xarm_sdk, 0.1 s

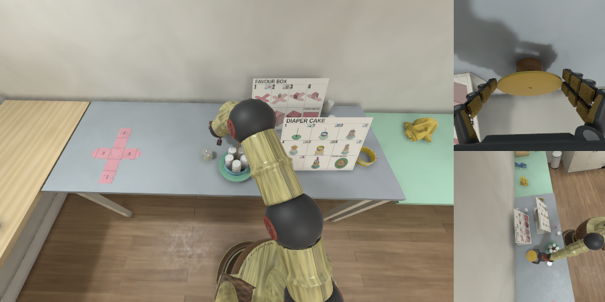R 706 461 911, 65 12 -75, -18 98 0, 125. Base. Camera 46 222 1778, 49 17 -85, 33 -94 0
arm.set_servo_cartesian([706.0, 460.7, 911.3, 179.8, 41.6, -169.7])
arm.set_gripper_position(807)
base.move(0.0, 0.0, 0.0)

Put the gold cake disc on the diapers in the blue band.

arm.set_servo_cartesian([684.6, 447.7, 957.5, 179.8, 41.5, -169.9])
arm.set_gripper_position(752)
base.move(-0.1, 0.1, 0.0)
